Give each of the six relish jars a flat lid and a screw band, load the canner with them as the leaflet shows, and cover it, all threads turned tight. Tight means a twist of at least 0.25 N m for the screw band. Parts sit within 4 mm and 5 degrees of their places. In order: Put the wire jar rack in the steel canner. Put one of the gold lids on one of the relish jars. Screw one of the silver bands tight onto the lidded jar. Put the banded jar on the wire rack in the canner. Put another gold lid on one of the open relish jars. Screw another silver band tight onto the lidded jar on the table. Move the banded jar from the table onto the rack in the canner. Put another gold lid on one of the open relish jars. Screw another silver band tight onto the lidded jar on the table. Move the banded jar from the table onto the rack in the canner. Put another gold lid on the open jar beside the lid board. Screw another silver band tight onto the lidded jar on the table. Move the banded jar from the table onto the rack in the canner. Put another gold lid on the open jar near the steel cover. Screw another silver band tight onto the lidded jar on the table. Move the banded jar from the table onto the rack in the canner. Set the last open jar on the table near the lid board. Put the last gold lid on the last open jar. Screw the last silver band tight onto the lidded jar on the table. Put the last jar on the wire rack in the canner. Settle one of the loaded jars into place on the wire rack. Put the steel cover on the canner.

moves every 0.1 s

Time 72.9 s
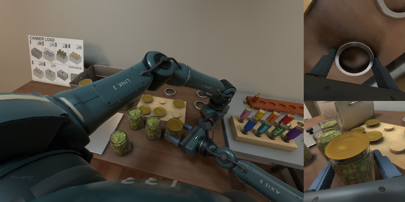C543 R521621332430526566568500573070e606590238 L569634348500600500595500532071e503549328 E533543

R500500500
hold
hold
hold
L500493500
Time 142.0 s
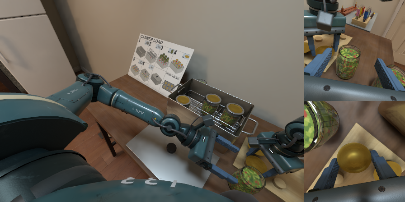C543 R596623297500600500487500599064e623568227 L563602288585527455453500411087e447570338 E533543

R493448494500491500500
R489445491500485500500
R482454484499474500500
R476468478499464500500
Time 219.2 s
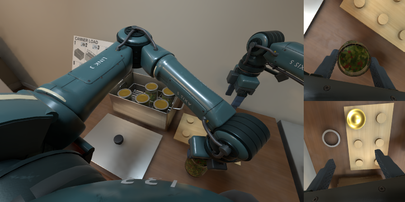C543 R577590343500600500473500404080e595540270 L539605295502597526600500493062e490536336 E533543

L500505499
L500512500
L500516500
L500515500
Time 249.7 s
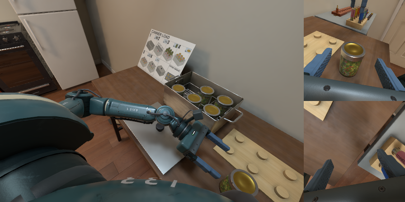C543 R628599239500600500600500492088e620543164 L554602290577527442440499420087e438583331 E533543

R500500500500500500500
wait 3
B501502499
B501505497
B502508496
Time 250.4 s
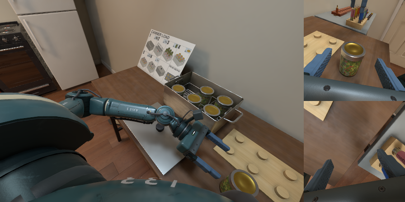C543 R627599239500600500600500492088e620543164 L554602290577527442440499420087e438583331 E533543

B503511494
B504515493
B505518491
B506521490
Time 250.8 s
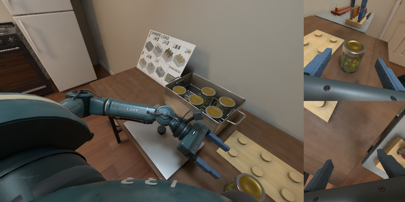C543 R627599240500600500600500492088e620543164 L554602290577527442440499420087e438583331 E533543

B507524488
B507527486
B508529485
B509531484
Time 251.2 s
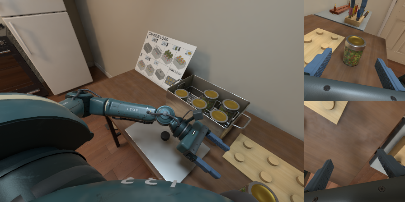C543 R627599240500600500600500492088e620543164 L554602290577527442440499420087e438583331 E533543

B509533484
B510535483
B510536482
B511537480
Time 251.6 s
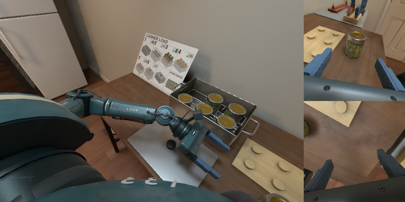C543 R627599239500600500600500492088e620543164 L554602290577527442440499420087e438583331 E533543

B511538480
B511539480
B511539480
B511539480
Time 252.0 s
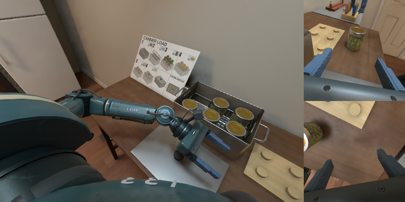C543 R627599239500600500600500492088e620543164 L554602290577527442440499420087e438583331 E533543

B511539480
B511539481
B511538481
B511537481
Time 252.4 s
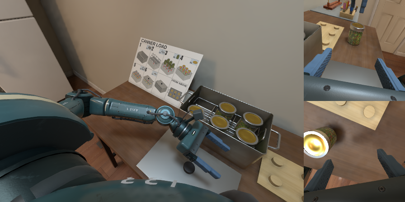C543 R627599239500600500600500492088e620543164 L554602290577527442440499420087e438583330 E533543

B510535482
B509534483
B509532484
B508530485
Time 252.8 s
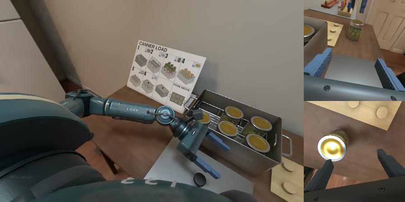C543 R627599239500600500600500492088e620543164 L554602290577527442440499420087e438583331 E533543

B507527486
B507524488
B506521489
B505519490
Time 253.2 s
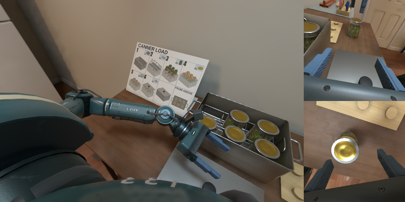C543 R627599239500600500600500492088e620543164 L554602290577527442440499420087e438583330 E533543

B504516492
B504513494
B503509496
B502506497
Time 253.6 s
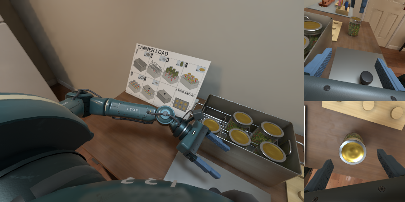C543 R627599239500600500600500492088e620543164 L554602289577527442440499420087e438583330 E533543

hold
hold
hold
R500505499
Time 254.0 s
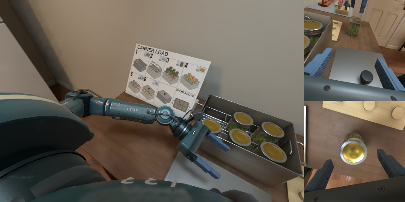C543 R627599239500600500600500492088e620543164 L554602290577527442440499420087e438583331 E533543

R499511498
R498519496
R498525495
R498525496
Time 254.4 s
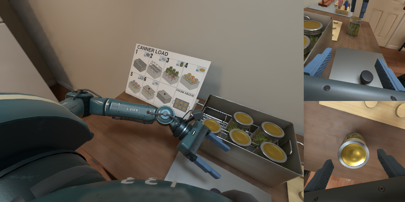C543 R627606238500600500600500492088e619543163 L554602290577527442440499420087e438583331 E533543

R499520498
R500513500
R500508500
hold
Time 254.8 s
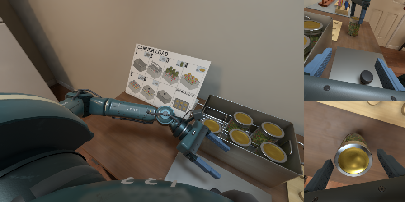C543 R626613238500600500600500492088e620543164 L554602290577527442440499420087e438583330 E533543

R500501500
hold
R500500500500500500468
hold
hold
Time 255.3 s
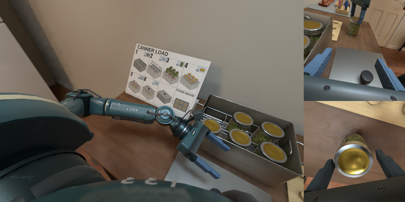C543 R626613238500600500600500492079e620543164 L554602290577527442440499420087e438583331 E533543

hold
R501500500
hold
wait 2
E491500
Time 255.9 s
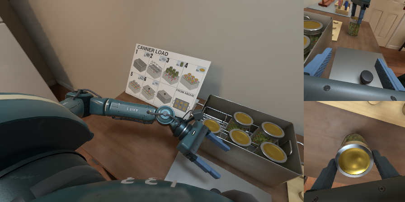C543 R626613238500600500600500492070e620543164 L554602290577527442440499420087e438583330 E533543

E468500
E435500
E407500
E394500
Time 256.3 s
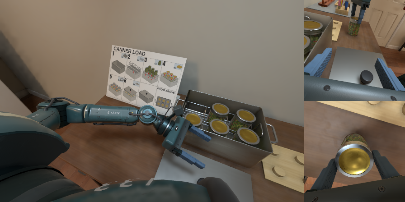C543 R622613264500600500599500514070e631543191 L540602299588527460458499409087e418583314 E521543

E402500
E429500
hold
hold
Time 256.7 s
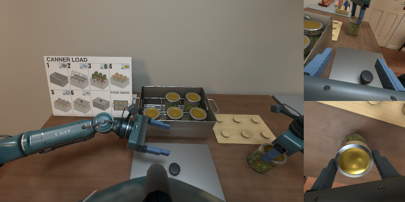C543 R603613303500600500588500547070e637543237 L514602308596527492492499400087e394583280 E501543

hold
hold
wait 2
R500499500
R500494500
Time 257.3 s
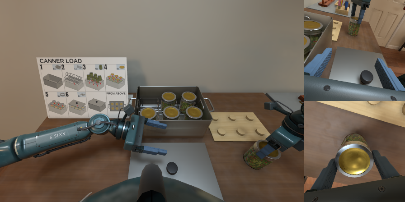C543 R602613305500600500588500548070e637543239 L513602308596527494494499400087e393583278 E500543

R499485501500501500500
R493472504500502500500
R487460508500504500500
R481454512500506500500
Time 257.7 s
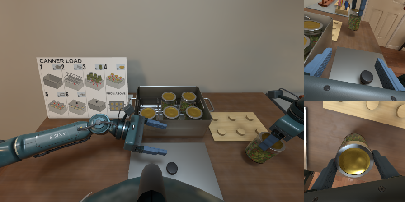C543 R598600307500600500590500544070e637543241 L513602308596527494494499400087e393583278 E500543

R476453515500508500500
R474454516500509500500
R472454517500510500500
R469458519500511500500e487501549
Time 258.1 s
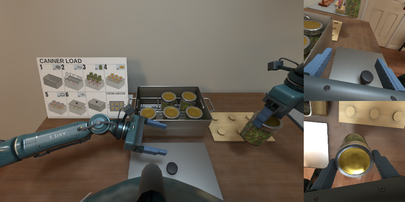C543 R587580314500600500595500531070e634547257 L513602308596527494494499400087e393582278 E500543

R465463522500512500500e483493551
R460471525500514500500e479486549 Le500499500
R456478527500515500500e476478545
R454486528500516500500e474475541
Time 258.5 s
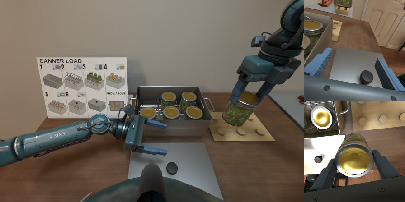C543 R569569325500600499599500510070e625541278 L513602308596527494494499400087e393582278 E500543

R453492529500516500500e471473537
R453497529500517500500e468477535
R453498529501517500500e464482534
R452499529501517500500
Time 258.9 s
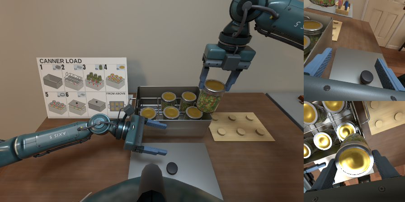C543 R549568337501600500599499485070e611531293 L513602308596527494494499400087e393582278 E500543

R452499530500517500500
R452500530500516501500
R453501530500516501500
R453503529500517500500
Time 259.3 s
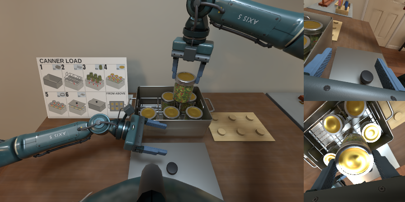C543 R528568349500600499592499461070e591529306 L513602308596527494494499400087e393582278 E500543

R452505530501517500500
R452508530501516501500
R454509529500516501500
R457511527500515500500
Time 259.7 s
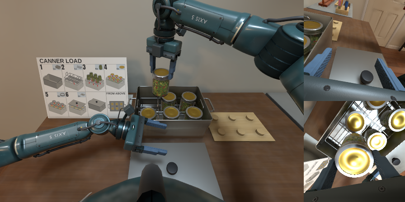C543 R508572361500600499580499440070e567529312 L513602308596527494494499400087e393582278 E500543

R462511524501513500500
R473509517501510501500
R485506511500506501500
R494503506
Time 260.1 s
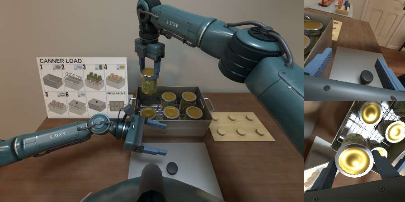C543 R498575368500600500572500430070e548531312 L513602308596527494494499400087e393582278 E500543

hold
hold
hold
R500504499
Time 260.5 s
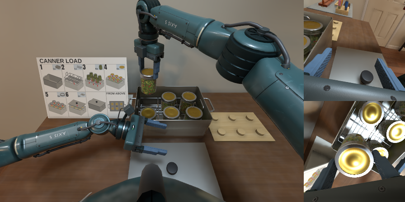C543 R497575368500600500572500430070e547531312 L513602308596527494494499400087e393582278 E500543

R500511499
R501521499
R501530500
R500536500
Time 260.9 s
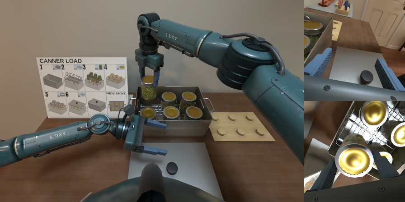C543 R497586368500600500572500430070e549535313 L513602308596527494494499400087e393582278 E500543

R499539499500501500500
R500540499
R500538500
R500531500
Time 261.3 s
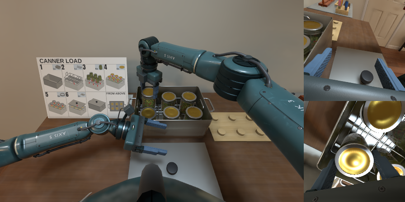C543 R497604368500600500571500430070e550544313 L513602308596527494494499400087e393582278 E500543

R500523499
R500513499
R500506500
hold
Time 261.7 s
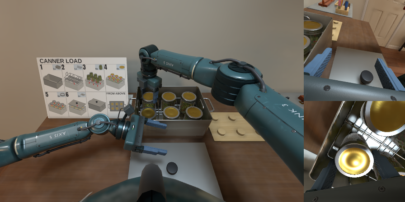C543 R497609368500600500571500430070e549548314 L513602308596527494494499400087e393582279 E500543

R500502500
hold
hold
R500503500500500500510
hold
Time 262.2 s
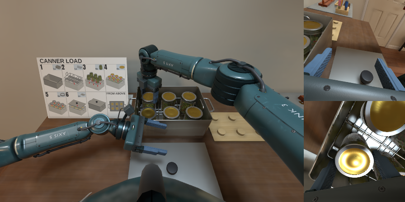C543 R497609368500600500571500430076e549548313 L513602308596527494494499400087e393582279 E500543

hold
hold
R500496500 L498498501500499501500
R500489500 L493494503500497502500
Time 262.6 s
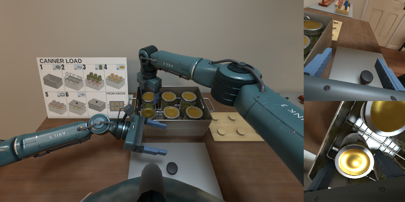C543 R497609368500600500571500430080e549548313 L513602308596527494494499400087e393582279 E500543

R502476496500498500500 L484488507499494504500
R504463488500496500500 L473482512499490506500
R508462476500493500496 L465480517499485507500
R513470461499489500500 L459482519499482507500
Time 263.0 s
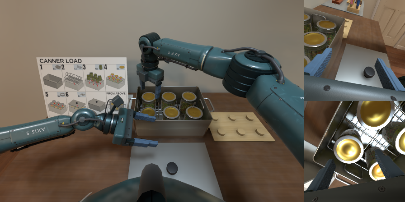C543 R499596363500600501575500434076e557541314 L502595313593535508509498400087e384570276 E500543

R517480451499486500497 L456486521499481507500
R519488445499483500500 L451491523499479506500
R521495440499482500497 L447495525500476504500
R521499438499482500500 L445498525502475501500
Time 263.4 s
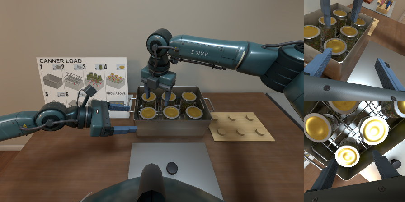C543 R507590340500600501589500454070e578538312 L481591323583543536541499409087e373557262 E500543

R520502441499482500497 L447499524503476499500
R517506449499485500500 L454500521503479497500
R515509457499487500500 L460500519503482496500
R512510463499489499500 L465499516503485497500
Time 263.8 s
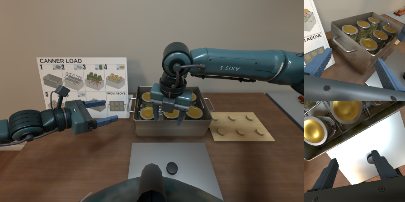C543 R515592318499600501597501475067e590539308 L461590332568538562567501426087e369553248 E500543

R509510473499492499500 L474499511502490498500
R506509481499494500500 L483499507502493498500
R505509486499495500497 L488499507502495497500
R505509486499496500500 L488500506502495497500
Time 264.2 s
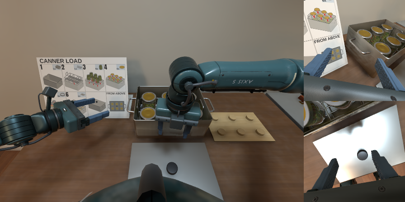C543 R518596309500600500599500485064e594541306 L452590335562534571575501434087e368553244 E500543

R504510486500496500500e505501498 L487499506502495498500
R505510486500496500500 L488499505502495498500
R505510485500496500500 L487499505502494498500
R507520479500494500500 L485500506502494498500
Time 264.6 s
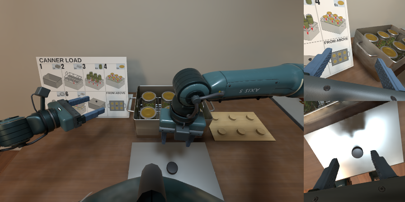C543 R520599303500600500600500491064e596541305 L447589337557530576580501440087e368555240 E500543

R509531472500491500500 L485500506502494498500
R508528476500492500500 L490499504501496498500
R506519485500495500500 L496500502
R503510493 L499500501
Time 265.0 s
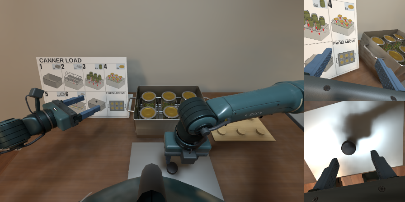C543 R524610294500600501600500502064e598548304 L443589339554527580583500444087e369559237 E500543

hold
hold
hold
R498494503500499500500
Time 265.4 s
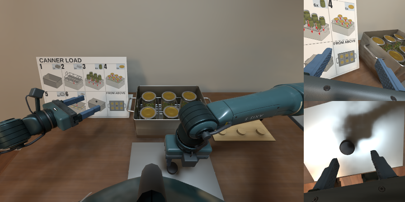C543 R524611293500600500600500502064e598548304 L443589339554527580583500444087e369559237 E500543

R495487507500497500500
R491477515500493500500
R486468524500490500505
R481466533500486500500
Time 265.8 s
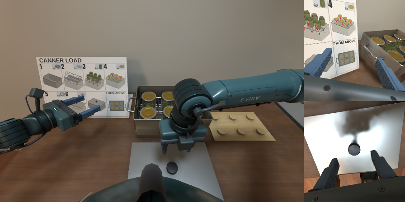C543 R519600301500600500599500514068e595543305 L443589339554527580583500444087e369559237 E500543

R476469540500482500509
R473477546500479500500e472488512
R471486550500478501504e468493512
R470494552500477501500e467497511
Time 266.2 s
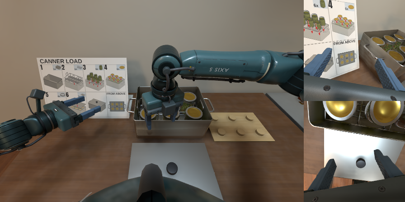C543 R507592321500600499590500543077e584539310 L443590339554527580583500444087e369560237 E500543

R470499552501477501504
R472501548501479501500
R476501542501482501500
R483501530501487501500
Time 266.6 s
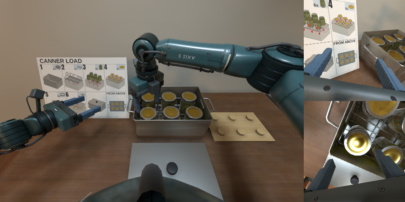C543 R496591340500600499574501567081e568539314 L443590339554527580583500444087e369560236 E500543

R490501519502492500500
R495501509502496500500
hold
hold
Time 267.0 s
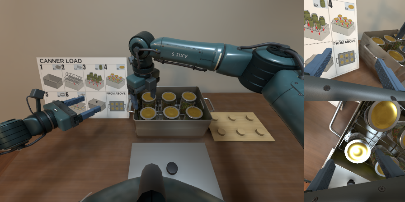C543 R494592343500600500570500571081e564539314 L443590339554527580583500444087e369560236 E500543

hold
R502506500
R504513499
R507523498
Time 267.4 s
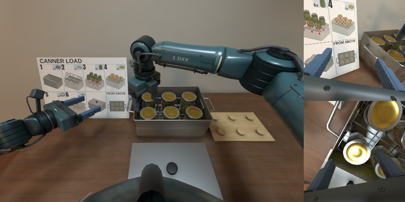C543 R495595343500600500570500571081e565540314 L443590339554527580583500444087e369560236 E500543

R509530498
R507531498
R504525499
R502517499
